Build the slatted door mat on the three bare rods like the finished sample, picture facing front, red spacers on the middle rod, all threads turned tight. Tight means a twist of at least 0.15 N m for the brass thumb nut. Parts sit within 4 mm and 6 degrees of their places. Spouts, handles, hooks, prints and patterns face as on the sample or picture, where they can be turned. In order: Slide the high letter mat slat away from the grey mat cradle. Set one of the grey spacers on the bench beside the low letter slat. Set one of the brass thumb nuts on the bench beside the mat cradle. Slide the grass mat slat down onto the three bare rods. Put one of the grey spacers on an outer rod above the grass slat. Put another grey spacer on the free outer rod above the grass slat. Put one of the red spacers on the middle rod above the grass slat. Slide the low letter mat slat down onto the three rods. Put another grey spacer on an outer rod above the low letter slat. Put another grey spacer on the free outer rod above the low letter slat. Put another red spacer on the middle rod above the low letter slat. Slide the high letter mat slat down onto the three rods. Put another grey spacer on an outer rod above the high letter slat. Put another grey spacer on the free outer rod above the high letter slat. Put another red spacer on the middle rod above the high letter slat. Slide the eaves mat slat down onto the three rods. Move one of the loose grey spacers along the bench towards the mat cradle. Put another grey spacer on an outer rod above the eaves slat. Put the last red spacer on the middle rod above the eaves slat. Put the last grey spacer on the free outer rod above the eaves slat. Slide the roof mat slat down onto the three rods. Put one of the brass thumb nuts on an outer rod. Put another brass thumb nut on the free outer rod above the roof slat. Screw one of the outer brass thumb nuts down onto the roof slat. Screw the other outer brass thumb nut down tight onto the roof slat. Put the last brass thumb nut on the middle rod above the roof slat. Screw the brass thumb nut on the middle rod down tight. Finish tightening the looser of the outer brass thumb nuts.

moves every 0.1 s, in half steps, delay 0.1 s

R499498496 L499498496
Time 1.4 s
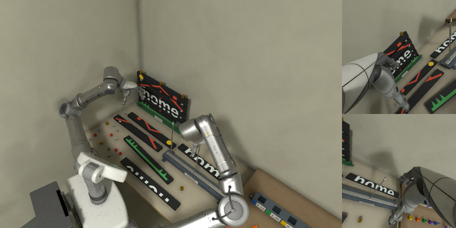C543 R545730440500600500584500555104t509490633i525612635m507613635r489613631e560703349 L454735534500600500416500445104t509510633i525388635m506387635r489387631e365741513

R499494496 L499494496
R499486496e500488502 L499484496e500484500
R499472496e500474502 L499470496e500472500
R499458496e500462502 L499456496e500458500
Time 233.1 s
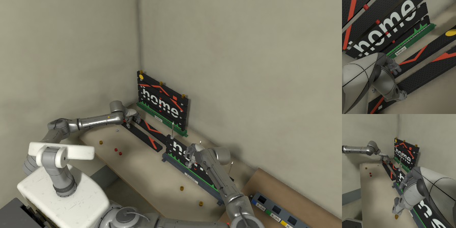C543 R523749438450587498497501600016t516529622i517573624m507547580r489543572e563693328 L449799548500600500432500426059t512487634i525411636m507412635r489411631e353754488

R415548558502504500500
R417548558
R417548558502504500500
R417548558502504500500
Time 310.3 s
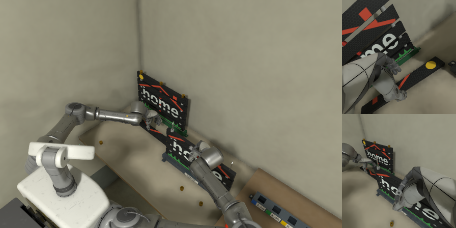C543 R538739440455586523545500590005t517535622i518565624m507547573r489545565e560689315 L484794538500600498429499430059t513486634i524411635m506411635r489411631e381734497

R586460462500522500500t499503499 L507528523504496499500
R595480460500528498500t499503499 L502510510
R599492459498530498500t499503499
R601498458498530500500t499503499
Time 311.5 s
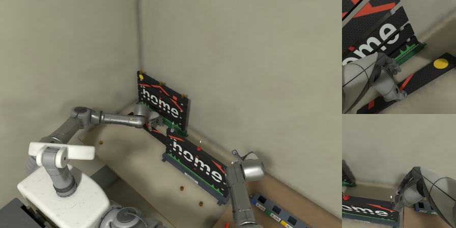C543 R586732422469586540580500560005t517535622i519565624m507548571r489546563e554685300 L486799542500600500431500428059t513486634i524411635m506411635r489411631e383737496

Rt498503499i500497499
Rt499503499m500499502
Rt499503499r500500501
Rt499503499
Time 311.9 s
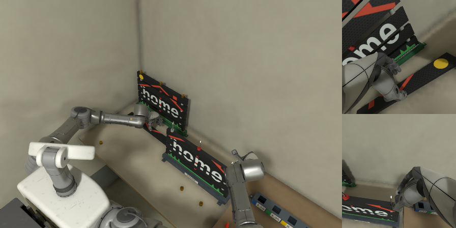C543 R586732422469586540580500560005t517535622i518565624m507547573r489545564e554685300 L486799542500600500431500428059t513486634i524411635m506411635r489411631e383737496

Rt499503499
Rt499503499
Rt499503499
Rt499503499
R496496499t499503499 L496498501
Rt499503499
Rt499503499
Rt499503499
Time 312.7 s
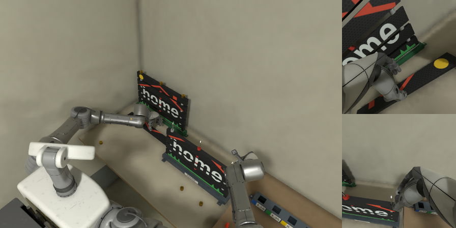C543 R586732422469586540580500561005t517535622i518565624m507547573r489545565e554685300 L486799543500600500431500428059t513486634i524411635m506411635r489411631e383737496

Rt499503499
R495498503t499503499
R490500509t499503499
R483502514t499503499
R479502517t499503500
R481504517t499503500
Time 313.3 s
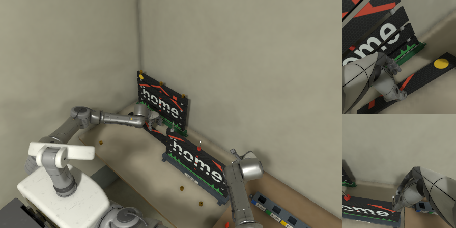C543 R584732424469586540580500561005t517535622i518565624m507547573r489545565e555686301 L486799543500600500431500428059t513486634i524411635m506411635r489411631e383737496

R487506513t499503499
R489508507t499503499
R492508502t499503499
R496506499t499503499
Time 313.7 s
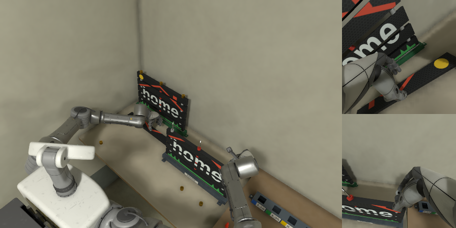C543 R582734426469587540580500561005t517535622i518565624m507547573r489545565e556687303 L486799543500600500431500428059t513486634i524411635m506411635r489411631e383737496

R498506500t499503499
R498506500t499503499
Rt499503499
R496500499t499503499
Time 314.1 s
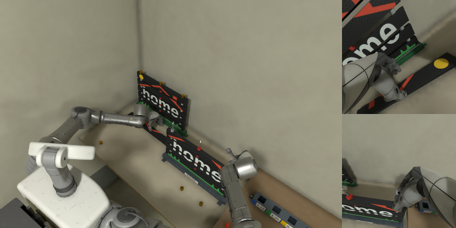C543 R582736426469586540580500561005t517535622i518565624m507547573r489545565e556687303 L486799543500600500431500428059t513486634i524411635m506411635r489411631e383737496

Rt499503499
Rt499503499
Rt499503499
Rt499503499
R498500498t499503499
R496502499t499503499
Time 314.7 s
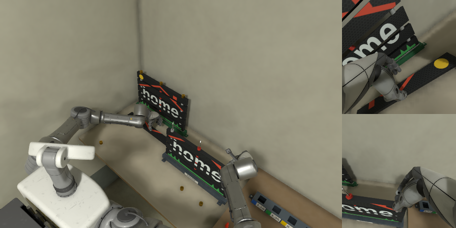C543 R582736426469586540580500561005t517535622i518565624m507547573r489545565e556687303 L486799543500600500431500428059t513486634i524411635m506411635r489411631e383737496

R496504499t499503499
R496506501t499503499
R498508500t499503499
R498510498t499503499
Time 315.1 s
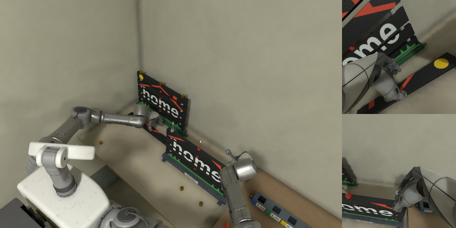C543 R582738427469586540580500561005t517535622i518565624m507547573r489545565e556688303 L486799543500600500431500428059t513486634i524411635m506411635r489411631e383737496

R498516498t499503499
R496524499t499503499
R496538499t499503499
R498550498t499503499
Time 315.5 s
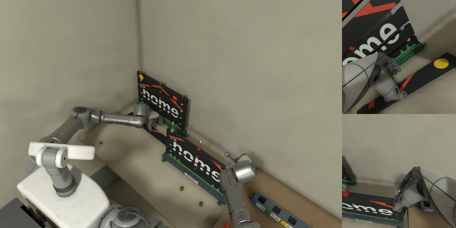C543 R582745426469587540580500561005t517535622i518565624m507547573r489545565e557690303 L486799542500600500431500428059t513486634i524411635m506411635r489411631e383737496

R498548498t499503499
R498538500t499503499
R496522501t499503499
R496510499t499503500
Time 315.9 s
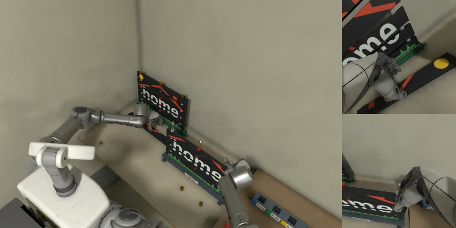C543 R582752427469586540580500561005t517535622i518565624m507547573r489545565e558693304 L486799543500600500431500428059t513486634i524411635m506411635r489411631e383737496

Rt499501500i500499500
Rt500499500i500501500
R498498498
Ri500501500
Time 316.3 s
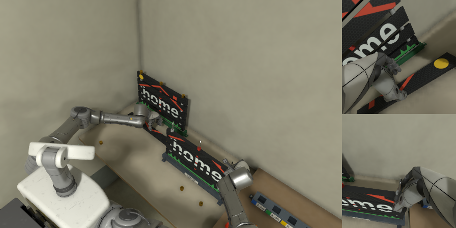C543 R582753426469586540580500561007t517534622i518566624m507547573r489545565e558693304 L486799543500600500431500428059t513486634i524411635m506411635r489411631e383737496

Rt500499500i500501500
Rt500497500i500502500
Rt499494500i499506500m500500501r500500501
Rt499496500m500500504r500499504
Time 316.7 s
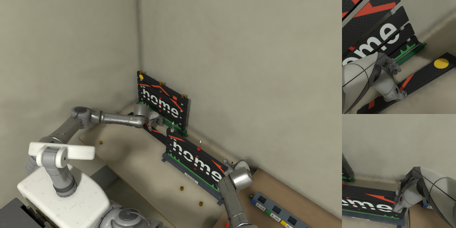C543 R582753426469586540580500561011t516531622i518569624m507547573r489545565e558693304 L486799543500600500431500428059t513486634i524411635m506411635r489411631e383737496

Rm499500505r500499505
Rm499500505r500499504
hold
Rm500500502r500500501
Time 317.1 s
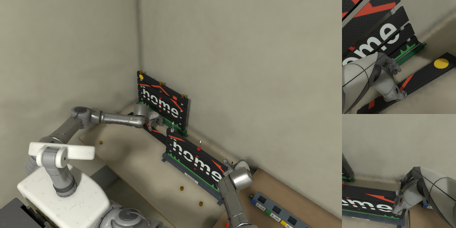C543 R582753426469586540580500561015t516529622i517573624m507547580r489543571e558693304 L486799542500600500431500428059t513486634i524411635m506411635r489411631e383737496

Rr500500501
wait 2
R499490496 L498506498
R502480491 L498516498
R507468486 L496528499
R512460481 L496536499
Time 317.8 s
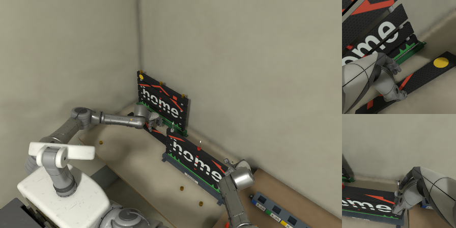C543 R583750425469586540580500561015t516529622i517573624m507547580r489543571e557691303 L486802543500600500431500428059t513486634i524411635m506411635r489411631e384739495

R522462470 L496540499
R532468462 L498536498
R542478458 L498530498
R545488455 L496524501t500499500i501501500m500501500r500501500
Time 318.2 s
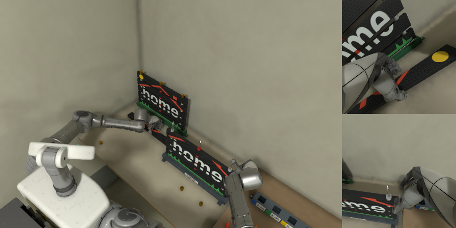C543 R590743418469586540580500561015t516529622i517573624m507547580r489543571e554688298 L486810542500600500431500428059t513486634i524411635m506411635r489411631e385743494

R537496463 L498514500t501496500i501504500m500505500r500505500
R525498474 L498506498t501495500i500505500
R511498485 L498502498i500505500m500505500r500505500
Lt501496500i500505500m500505500r500505500
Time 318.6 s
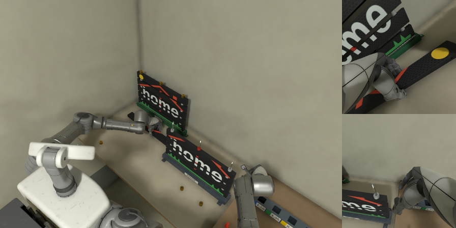C543 R596743412469586540580500561015t516529622i517573624m507547580r489543571e553687296 L486813543500600500431500428049t513482634i525416635m506417635r489417632e385745493

Lt501496500i500505500m500505500r500505500
Li500505500m500505500r500505500
Lt500501500i500505500m500502500r500505500
Lt500497500i500502500r500501500
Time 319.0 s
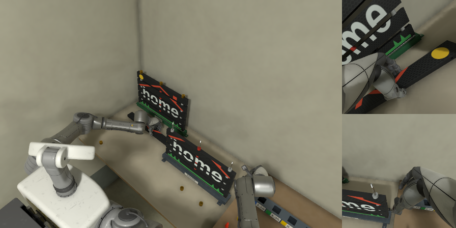C543 R596743412469586540580500561015t516529622i517573624m507547580r489543571e553687296 L486813543500600500431500428044t513481634i525421636m506421636r489421632e385745493

Lt501481497i499508498m500504499r500503499
Lt503467491i498515496m500508497r500504499
Lt504463488i498519494m500511496r500505499
Lt503464489r500506499
Lt503464488i499521494m500512496
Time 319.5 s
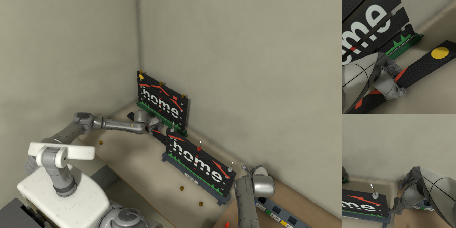C543 R596743412469586540580500561015t516529622i517573624m507547580r489543571e553687296 L486813543500600500431500428040t514478634i525422635m507421635r489421632e385745493

Lt503464488
Lt503464488m500512497
Lt503464488
Rt499498502i500503503m500500503 Lt503464488
Rt497490509i499514510m499501517 Lt503464488
Rt495475512i504528511m498520541 Lt503464488
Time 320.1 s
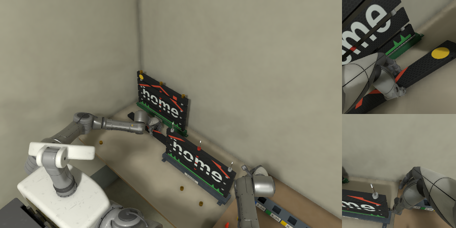C543 R596743412469586540580500561021t515526626i517579629m506546585r489543571e553687296 L486813543500600500431500428040t514478634i526422635m507421635r489421632e385745493

Rt494467508i505532506m499554549 Lt503464488
Rt495472502i507522501m499557536 Lt503464488
Ri505507500m502543513 Lt503464488
Ri504503500m502521501 Lt503464488
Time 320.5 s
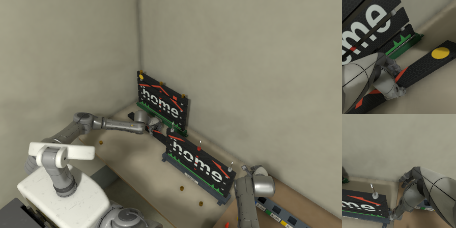C543 R596743412469586540580500561099t509492634i524611635m505604636r489543571e553687296 L486813543500600500431500428040t514478634i526422635m507421635r489421632e385745493

Lt503464488
R498496500t500503501i501500500m501500500 Lt503464488
R500482508500498500500t501506501i500495500m500493500 L496492499t503464488
R501466522500496498500t501509501i500493500m500489500 L496486499t503464488
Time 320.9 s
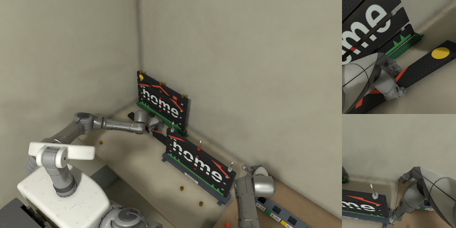C543 R597742412469586540579500561099t509493634i526607636m507609636r489543571e553687296 L486813542500600500431500428040t514478634i526422635m507421635r489421632e385745493

R505444538498492498500t502510500i500493499m500489500e518498541 L498472500t503464488
R509426549497488497500t501509499m500489500e523496556 L498458498500500500500t503464488
R511412557497488497500t501508500i500495499m500489500e526496568 L492444492503504503500t504463488
R512410561497488497500t501509500i500493500m500489500e526496578 L482434486508510508500t504464488r500507498
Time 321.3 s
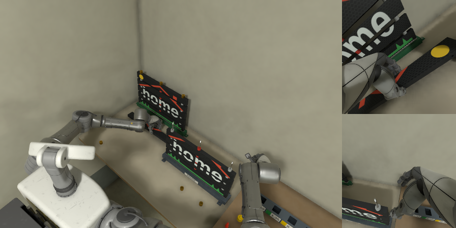C543 R599729422468588536575500566076t511505634i526599636m507594636r489543571e557686306 L485805542499600501430500428040t514478634i526422635m507421636r489421632e383741495

R511412559497488497500t502510500i500491500m500489500 L473430471513518513500t504464488i497520495e475448518
R510418553497488497500t502510500i500490500m500489500 L462430461517526519500t504463488
R507434541497492497500t502509500i500489500m500495500 L454430451520532524500t504463488
R504454528499494496500t501509500i500489500m500495500 L451430448522534526500t504463488
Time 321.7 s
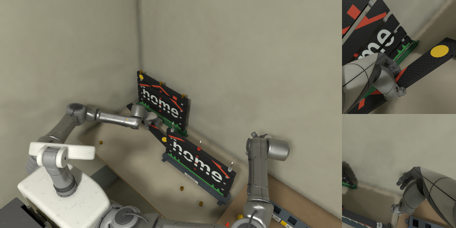C543 R602711434466589531569501573049t513518634i526585636m507582636r489543571e560684320 L477789534487598516417498444040t514478634i524422635m507422636r489421632e375730498

R499476515t500504500i500498500m500496499 L449430446523534528500t504463488
Rt500498500i500499500m500499500 L449432446523536528500t503463488
R498496498t500499500i500497500m500499500 L451432446523536528500t503463488m499512496
Rt500505499i500496499m500498499 L455434447523534528500t503463488e480438503
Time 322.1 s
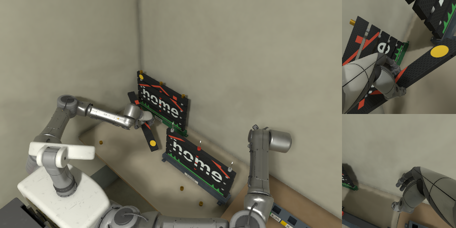C543 R602709435467589531568500573044t513520634i526581636m507579635r489543571e560684323 L466776524476590537407490465040t514478634i524422635m506422636r489422631e367718500

Rt501519497i499491499m500491498r500500498 L471434445523534528500t503463488r500506499e497438503
Rt500501500i500499500m500501500r500500501 L493434444523536528500t503463488
Rt499497501m500503501r500500501 L518436443523534528500t503463488
Rr500500501 L538436440525534527500t503464488
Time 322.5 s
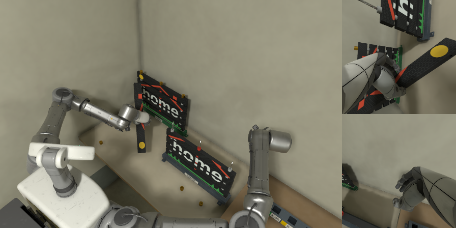C543 R602709435467589531568500573038t514524634i525578635m507578635r489543572e560684323 L466762514472577558404476486040t514478634i524422635m506422635r489421632e369706500

L546438440525536527500t503464488
Rt500499500 L548438442522536526500t503463488
L548438442522534526500t503464488
L548438442524534525500t503464488e576446485
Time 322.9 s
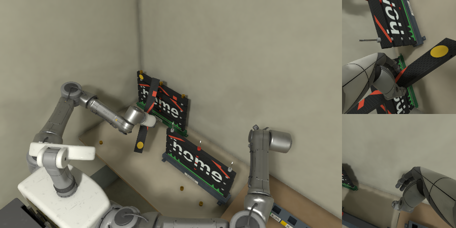C543 R602710435467589531568500573039t514523634i525579635m507579635r489543571e560684323 L476751504476562574408461503040t514478634i524422635m506422635r489421632e384697499

L548438442524534525500t503464488e577442478
L546440442524534523500t503464488
L544440443524534523500t503464488
L544440443524534523500t503464488
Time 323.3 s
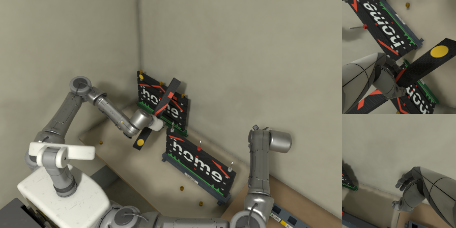C543 R602710435467589531568500573039t514523634i525579635m507579635r489543571e560684323 L488736491489542590421441517040t514478634i524422635m506421635r489421632e398685494

L545438445524534525500t502464488
L545440445522534524500t502464488
L543438445522534524500t502464488
L543438447524534523500t502464488
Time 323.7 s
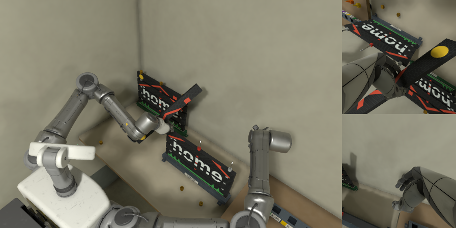C543 R602710435467589531568500573039t514523634i525579635m507579635r489543571e560684323 L497725481503528596436427524040t514478634i524422635m506421635r489421632e410674486

L543438447524534523500t502464488
L541440447524534523500t502464488e540450452
L541438447524534523500t502464488
L544440449524536523500t502464488
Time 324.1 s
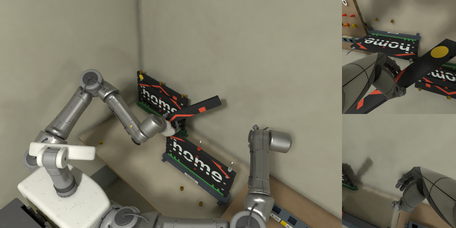C543 R602710435467589531568500573039t514523634i525579635m507579635r489543571e560684323 L509710469527512596460411522040t514478634i524422635m506421635r489421632e418663476

L547454456524536523500t502464488
L550472468524534523500t502464488i499520495
L558500483524534523500t502464488
L563526496522534524500t502464488
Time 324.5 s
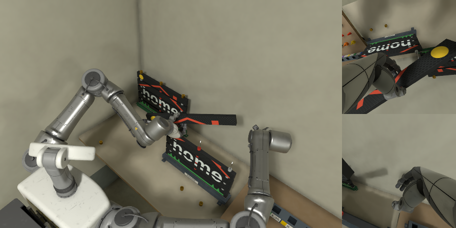C543 R602709435467589531568500573039t514523634i525579635m507579635r489543571e560684323 L521706463546503589478403515040t514478634i525422635m506421635r489421632e425659469

L564546504522534524500t502464488
L563552506521532522500t502464488
L550556505518526516500t501464488r500507498
L533556503513520511500t501464488
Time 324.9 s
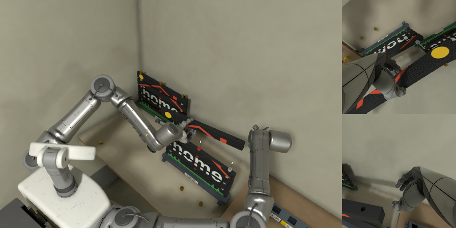C543 R602710435467589531568500573039t514523634i525579635m507579635r489543571e560684323 L535716464564500577497400503040t514478634i525422635m506421635r489421632e433666466

L515550503t501464488
L502538502500504502500t501464488r500506499
L496522501t501464488
L496512499t501464488
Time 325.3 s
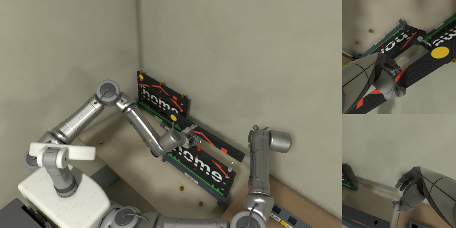C543 R602710435467589531568500573039t514523634i525579635m507579635r489543571e560684323 L538725464567500574500400500040t514478634i525422635m506421635r489421631e436671467

Lt501464488
Lt501464488
Lt501464488
R496498499 Lt501464488
Lt501464488
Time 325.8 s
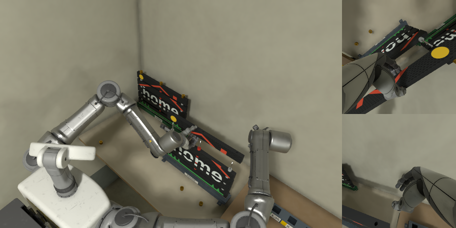C543 R602710435467589531568500573039t514523634i525579635m507579635r489543571e560684323 L538726464567500574500400500040t514478634i525422635m506421635r489421631e436671467

Lt501464488
Lt501464488
Lt501464488
Lt501464488
L496500499t501464488
L494504499500502498500t501464488
L494508499500504498500t501464488
L494510501t501464488
L494512501500502500500t501464488
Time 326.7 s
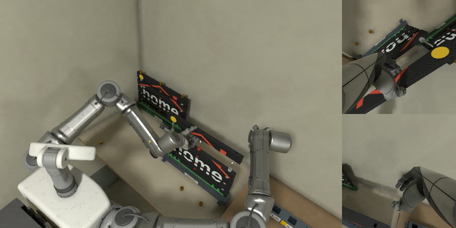C543 R602710435467589531568500573039t514523634i525579635m507579635r489543571e560684323 L538727464569500573500400500040t514478634i525422635m506421635r489421631e436672468

L494512499t501464488
L496510499t501464488
L496508499t501464488
L496506499t501464488e505504497
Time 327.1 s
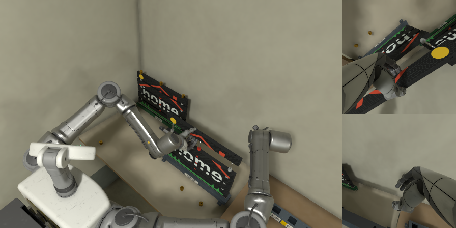C543 R602710435467589531568500573039t514523634i525579635m507579635r489543571e560684323 L537730464569500572500400500040t514478634i525422635m506421635r489421631e436674468

L496506499t501464488
L498504498t500464488
Lt500464488
Lt500464488
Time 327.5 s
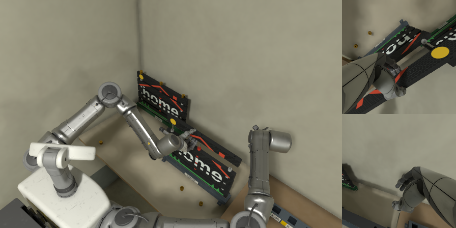C543 R602710435467589531568500573039t514523634i525579635m507579635r489543571e560684323 L537732464569500572500400500040t514478634i525422635m506421635r489421631e436674468

L496498501t500464488
Lt500464488
Lt500464488
L496496499t500464488
R482496504 Lt500464488
R464496512 Lt500464488
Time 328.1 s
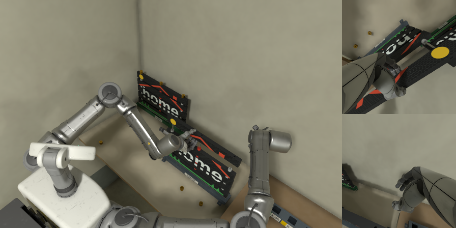C543 R602710435467589531568500573039t514523634i525579635m507579635r489543571e560684323 L537732464569500572500400500040t514478634i525422635m506421635r489421631e436674468

R440496524 Lt500464488
R421498530 Lt500464488
R410498535e500492508 Lt500464488
R406496538e499490513 Lt500464488
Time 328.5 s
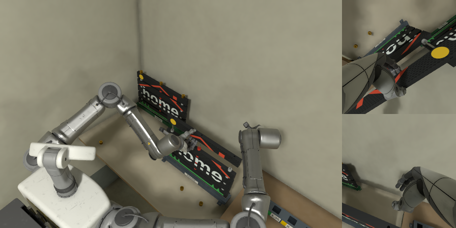C543 R587710441467589531568500573039t514523634i525579635m507579635r489543571e560683323 L537732464569500572500400500040t514478634i525422635m506421635r489421631e436674468

R404496538 Lt500464488
R404498538 Lt500464488
R404498538 Lt500464488
R406498536 Lt500464488
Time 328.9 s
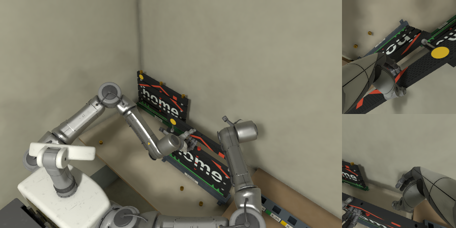C543 R568710450467589531568500573039t514523634i525579635m507579635r489543571e560681327 L537732464569500572500400500040t514478634i525422635m506421635r489421631e436674468

R408496536 Lt500464488
R413496534e501492539 Lt500464488
R432498526 Lt500464488
R455498517 Lt500464488
